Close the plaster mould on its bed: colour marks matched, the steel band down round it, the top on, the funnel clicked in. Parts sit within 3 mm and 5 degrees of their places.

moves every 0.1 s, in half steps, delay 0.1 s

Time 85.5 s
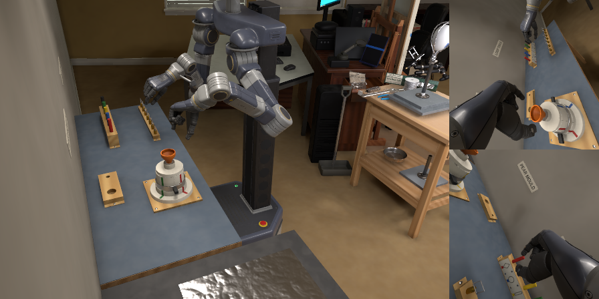C532 R416678623447584494448462423012t515528625i515565626m507544574r490540566l479539559e465701699 L461662529470594485570512430039t515490624i515416625m506457574r490460566l478461559e544662547

hold
hold
hold
hold
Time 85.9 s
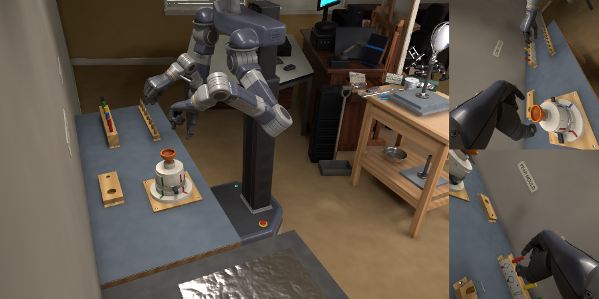C532 R416678623447584494448462423012t515528625i515565626m507544574r490540566l479539559e465701699 L461662529470594485570512430039t515490624i515416625m506457574r490460566l478461559e544662547

done
